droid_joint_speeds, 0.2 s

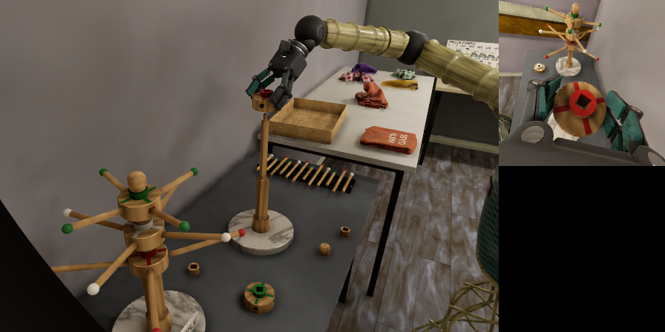R joints 103 37 94 103 -71 -51 -8, 765 78 468, 21 71 -67, 96 -29 0, 77. Torso joints 620. Camera 330 903 756, 44 -76 -47, -86 -51 2

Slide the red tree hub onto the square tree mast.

[-0.04, 0.01, -0.03, 0.02, -0.02, 0.06, -0.01, 0.39, 0.000]
